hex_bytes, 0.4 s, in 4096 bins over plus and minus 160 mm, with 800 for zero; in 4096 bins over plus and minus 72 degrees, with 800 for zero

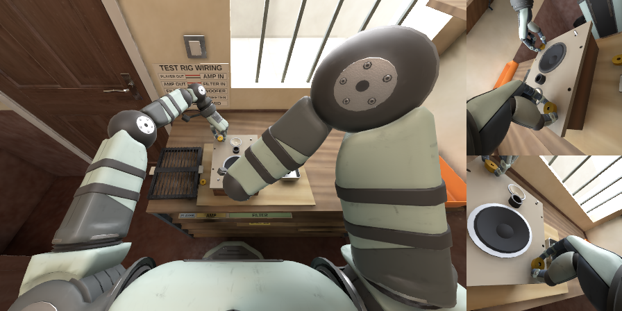R 79 511 255, -1 100 1, 56 0 83, 10, tips 12 23 104, 14 55 105, 5 38 52, -8 36 47. L -57 511 448, 0 100 0, -86 0 51, 10, tips 13 -24 104, 12 -56 106, 6 -37 53, -8 -36 47. Base. Head 0 55. Camera 636, 0 82 57, 100 0 0

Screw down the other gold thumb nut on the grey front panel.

80B7FD8048007FF5D2DA97D17588277F687A82080080080080080080080081180E7FE8055D9D8F8018848227E675882A800800800800800800800800800800800
